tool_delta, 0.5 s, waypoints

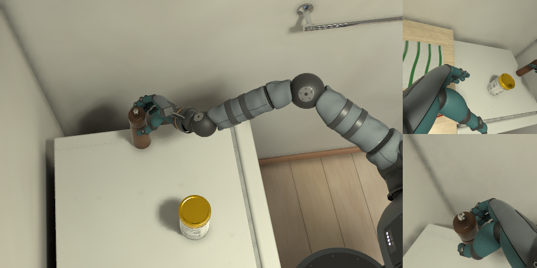R -150 1222 664, -74 66 -14, -19 0 98, 56, tips 15 12 124, 21 84 126, 4 82 125, -12 82 122, -27 79 109. L 125 1103 181, -3 60 80, 94 -27 23, 96, tips 15 12 123, 21 -106 124, 4 -106 125, -13 -107 122, -28 -104 102. Camera 1350, 1 89 46, 100 -1 0

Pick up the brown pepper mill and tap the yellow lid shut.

R500500500500500500484t500508500i500490500m500490500r500490500l500490500 L500500500500500500500
